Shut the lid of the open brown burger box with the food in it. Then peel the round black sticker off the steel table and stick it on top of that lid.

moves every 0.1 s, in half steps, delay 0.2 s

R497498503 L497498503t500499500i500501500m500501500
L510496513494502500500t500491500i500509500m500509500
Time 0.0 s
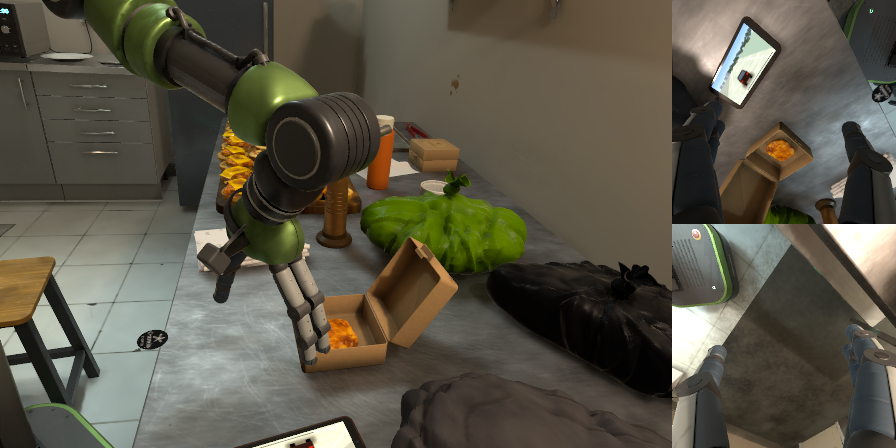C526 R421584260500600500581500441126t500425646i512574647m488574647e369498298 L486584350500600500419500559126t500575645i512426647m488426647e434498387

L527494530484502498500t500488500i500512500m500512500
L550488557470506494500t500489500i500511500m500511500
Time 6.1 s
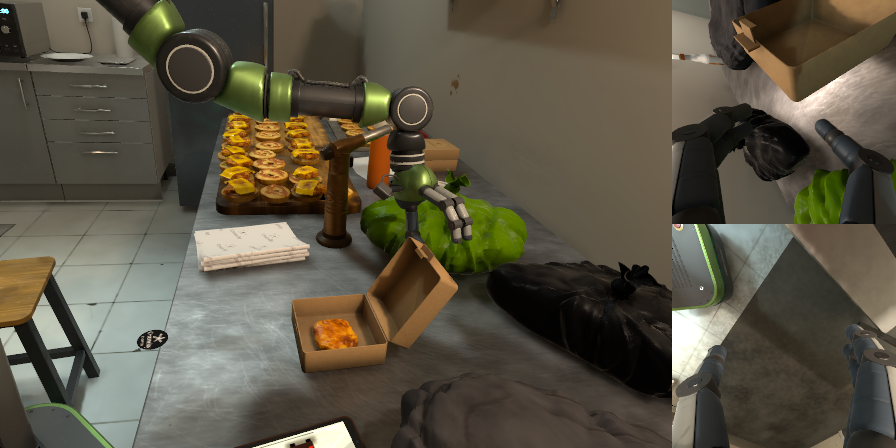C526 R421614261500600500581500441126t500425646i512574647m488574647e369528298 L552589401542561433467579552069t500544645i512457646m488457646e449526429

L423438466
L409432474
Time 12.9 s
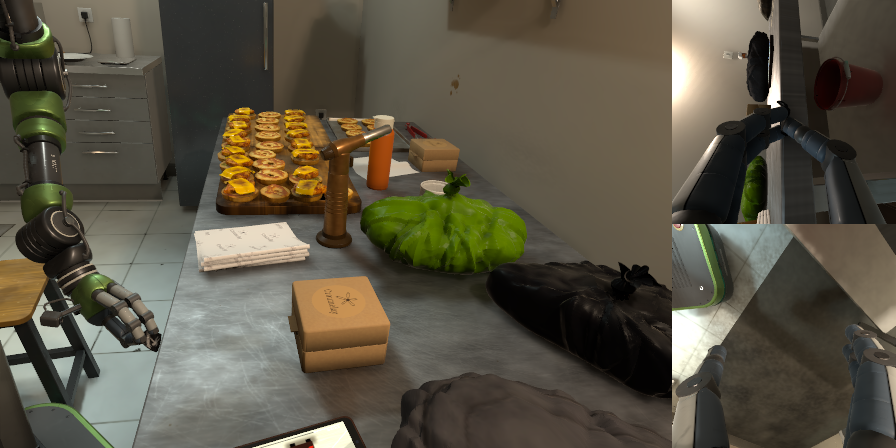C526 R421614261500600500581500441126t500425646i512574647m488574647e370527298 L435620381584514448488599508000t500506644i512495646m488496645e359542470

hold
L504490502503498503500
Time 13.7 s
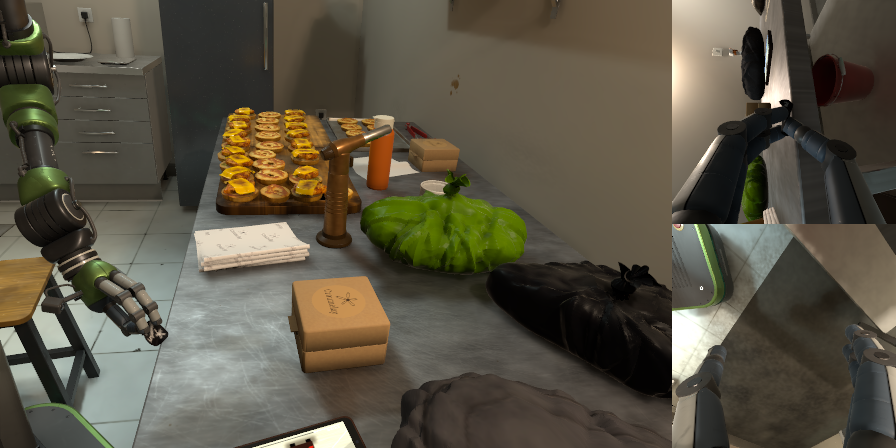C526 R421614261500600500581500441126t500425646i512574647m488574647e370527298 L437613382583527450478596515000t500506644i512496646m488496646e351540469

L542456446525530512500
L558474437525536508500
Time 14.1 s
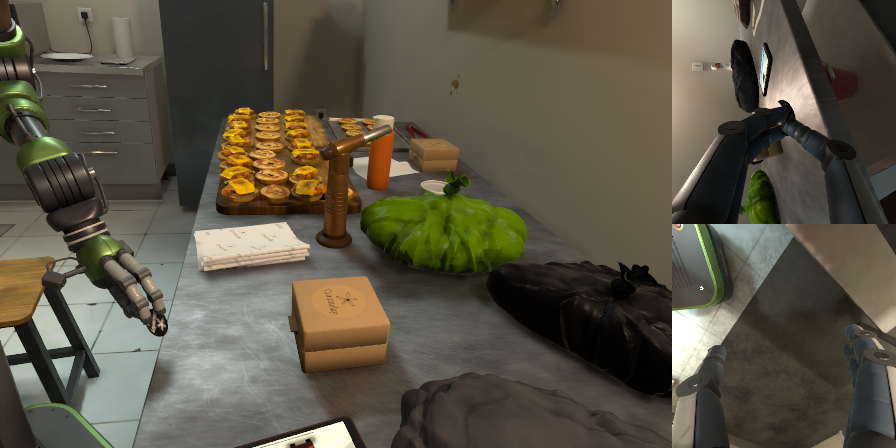C526 R421614260500600500581500441126t500425646i512574647m488574647e370527298 L443605374572541444473591531000t500506644i512496646m488496646e349543459

L584472452520542508500
L590468463518544509500
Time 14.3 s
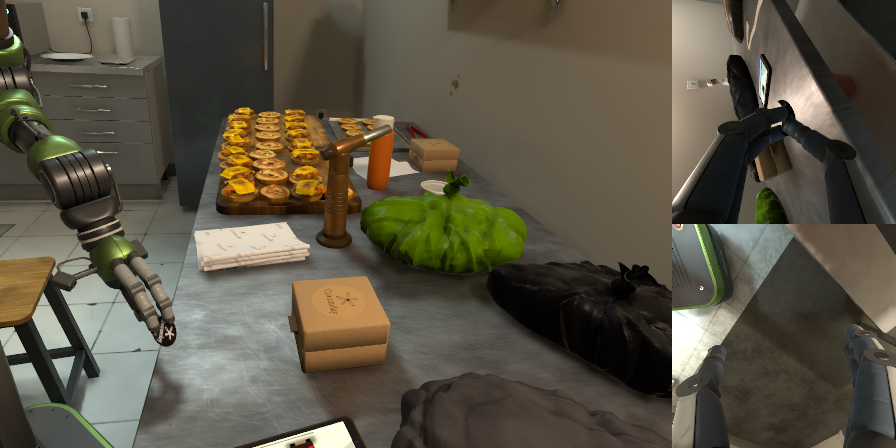C526 R421614260500600500581500441126t500425646i512574647m488574647e370527298 L449604369565546439475588540000t500506644i512496646m488496646e352547451

L599462475516544509500
L605458491514546508500
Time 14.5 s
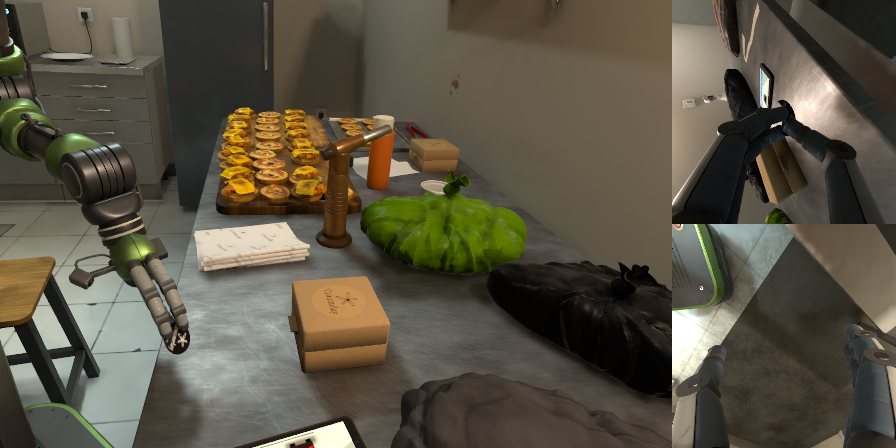C526 R421614260500600500581500441126t500425646i512574647m488574647e370528298 L456602365556551435478585547000t500506644i512496646m488496646e358551443

L611456504512546507500
L615456519511546509500
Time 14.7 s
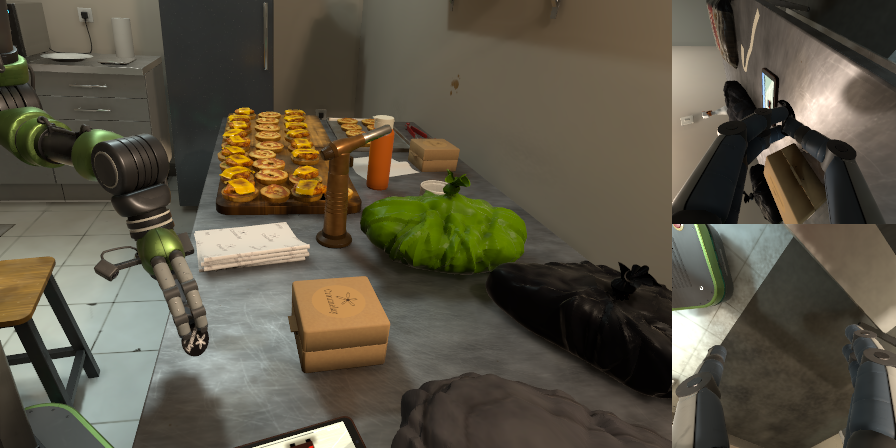C526 R421614260500600500581500441126t500425646i512574647m488574647e370528298 L464599363546555430482583553000t500506644i512496646m488496646e366554435

L618456533510544508500
L617460546510544508500
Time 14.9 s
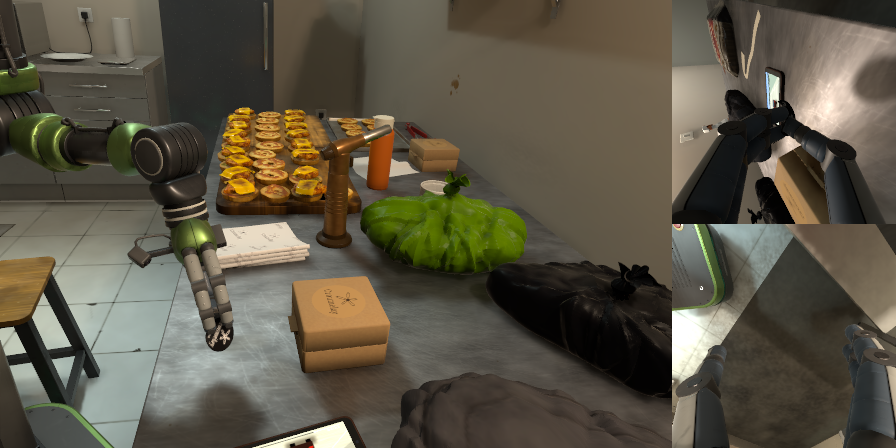C526 R421614260500600500581500441126t500425646i512574647m488574647e370528298 L473596364536558427488581558000t500506644i512496646m488496646e376555429

L615464558510544508500
L612470565509546510500i500510495m500506498
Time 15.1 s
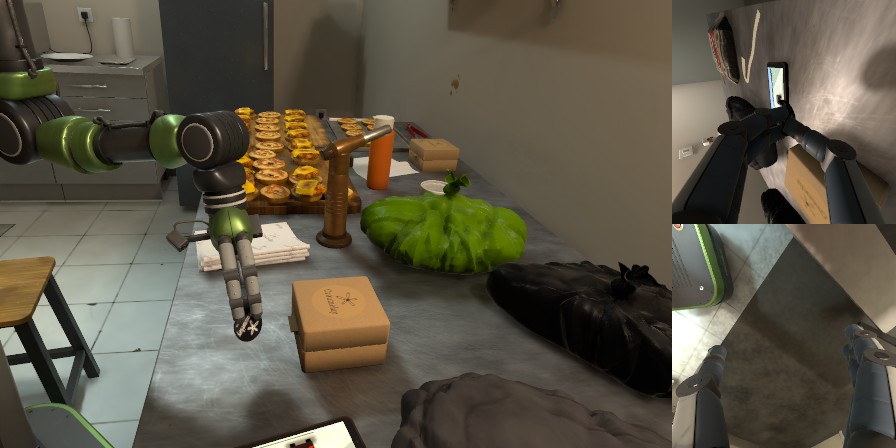C526 R421614260500600500581500441126t500425646i512574647m488574647e369528298 L485592368522561424494578562000t500506644i512496646m488496646e388555424

L606476569509546510500
L596486567508544512500
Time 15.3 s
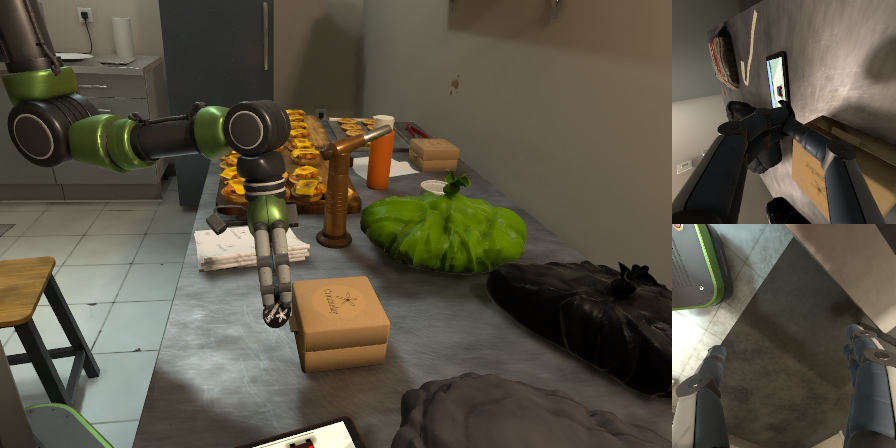C526 R421614260500600500581500441126t500425646i512574647m488574647e369528298 L492590372514563424499577564000t500506644i512496646m488496646e400553422

L585494563506542511500
L565498552507536509500
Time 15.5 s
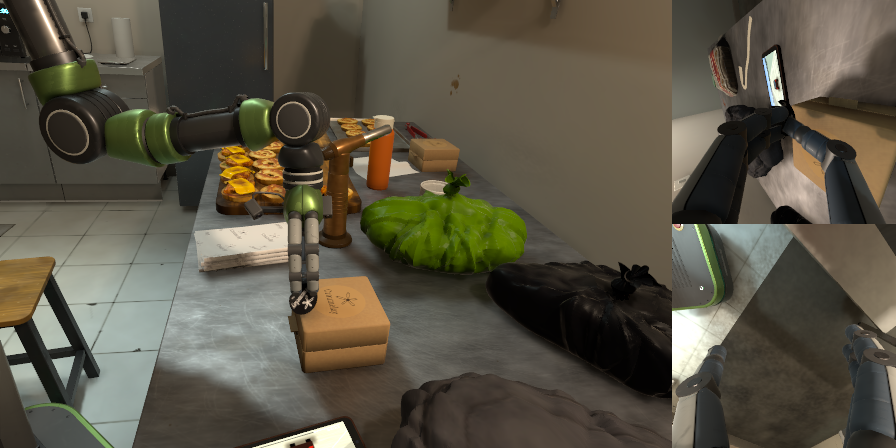C526 R421614260500600500581500441126t500425646i512574647m488574647e369528298 L500589377502565424505576565000t500506644i512496646m488496646e413550421

L546498540506528507500
L524498525
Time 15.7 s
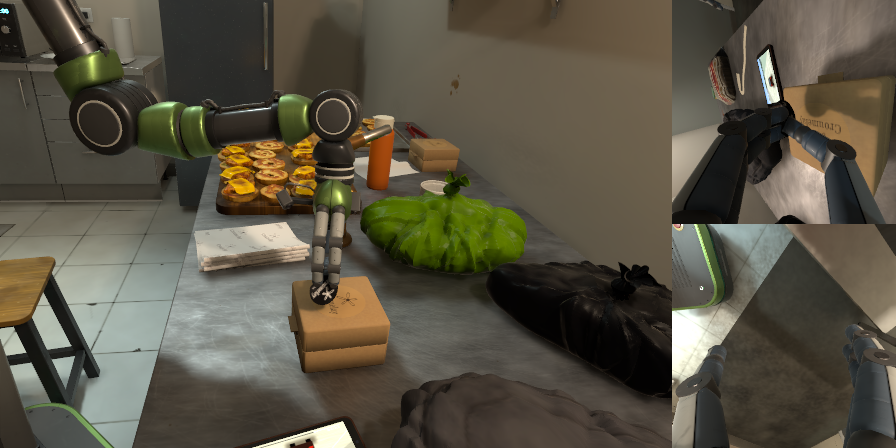C526 R421614261500600500581500441126t500425646i512574647m488574647e369528298 L506589382491566425509575565000t500506644i512496646m488496646e423545422

hold
hold
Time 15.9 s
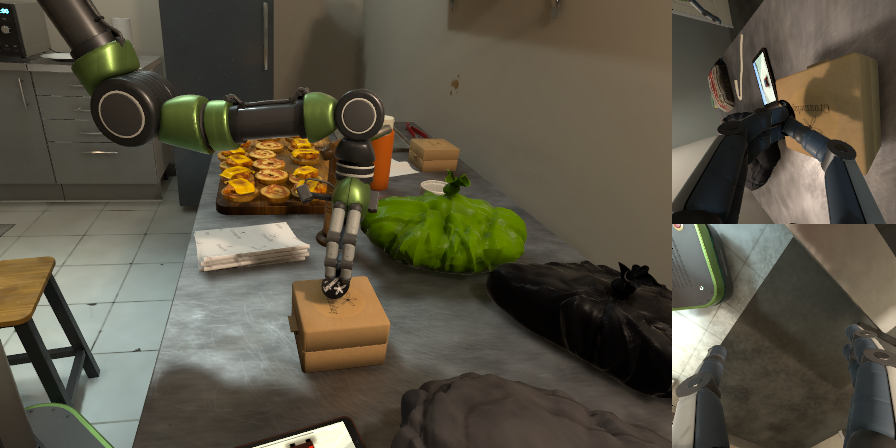C526 R421614261500600500581500441126t500425646i512574647m488574647e369528298 L509589384486567427512575565000t500506644i512496646m488496646e428542422

hold
hold
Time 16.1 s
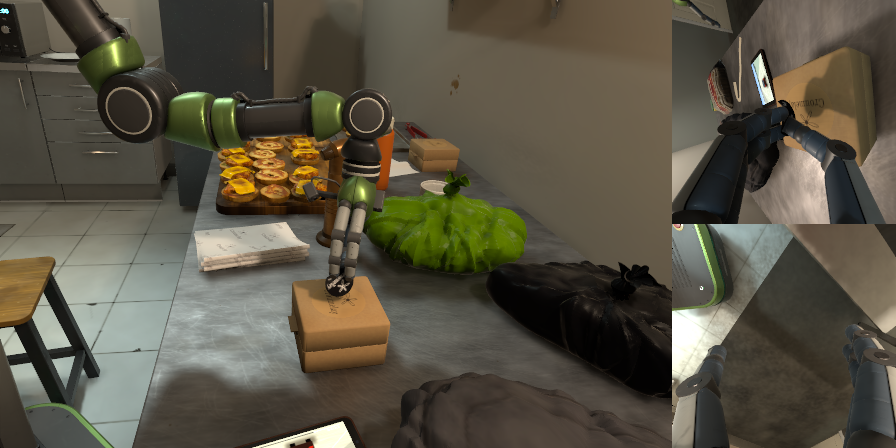C526 R421614261500600500581500441126t500425646i512574647m488574647e369528298 L509589385485567427513574566000t500506644i512496646m488496646e429542422

hold
hold
L498498499
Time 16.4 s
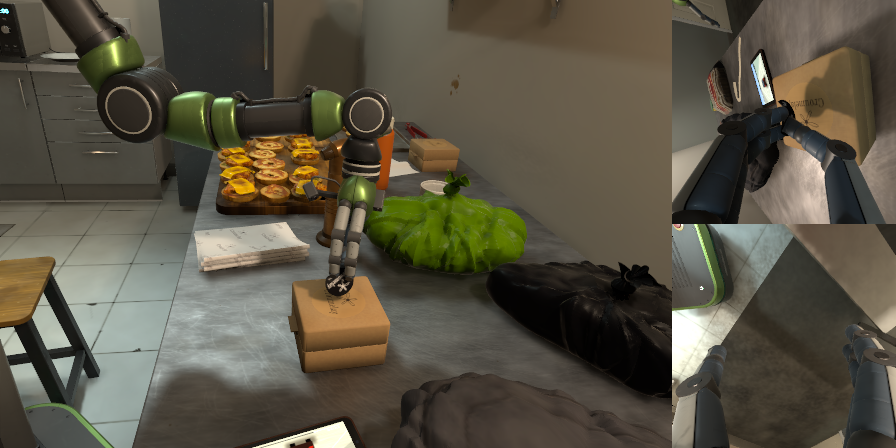C526 R421614261500600500581500441126t500425646i512574647m488574647e369528298 L509589385485567427513574566000t500506644i512496646m488496646e429542422

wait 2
L497502497t500496498i500505497m500503498
L497504497t500501500i500501500m500501500
L497508497t500502500i500498500m500498500
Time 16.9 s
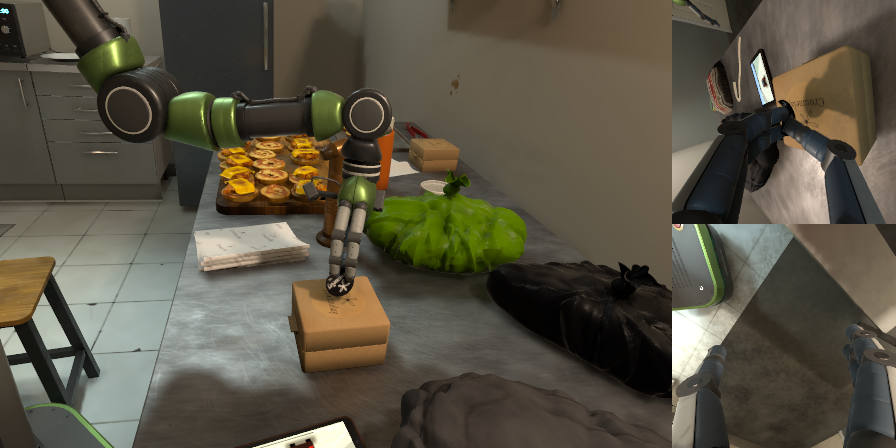C526 R421614261500600500581500441126t500425646i512574647m488574647e369528298 L509589385485567427513574566000t500506644i512496646m488496646e429542422

L497510497498502499500t500503500i500497500m500497500
L499512497t500503500i500496500m500496500
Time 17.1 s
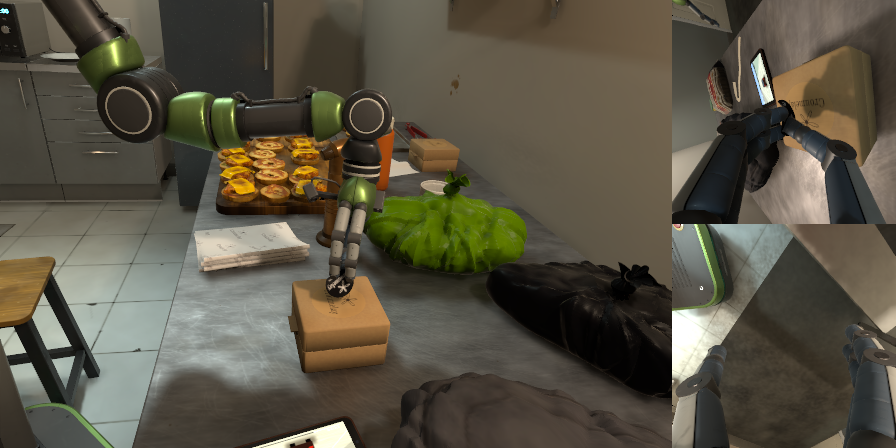C526 R421614261500600500581500441126t500425646i512574647m488574647e369528298 L509590384485567427513574566000t500507644i512496646m488496646e429542422

L499512497501502498500t500503500i500496500m500496500
L499514502514500497500t500503500
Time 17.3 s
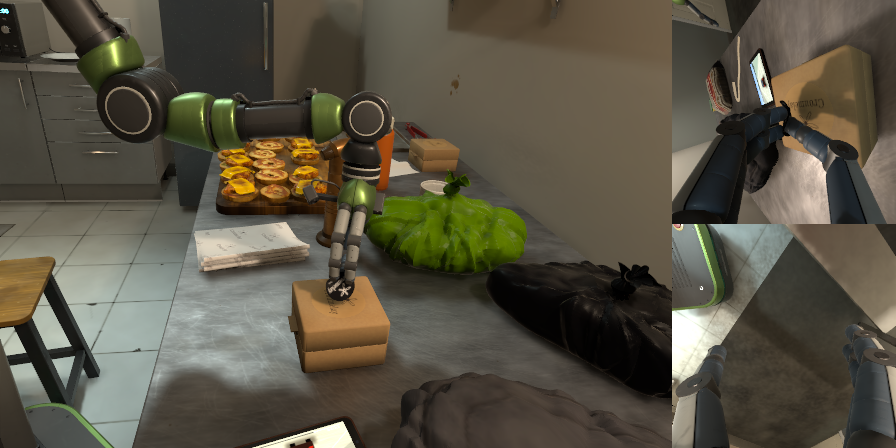C526 R421614261500600500581500441126t500425646i512574647m488574647e369528298 L509591384485567427513574565000t500509644i512494646m488494646e429542422

L498516504528500494500
L498516504538500492500
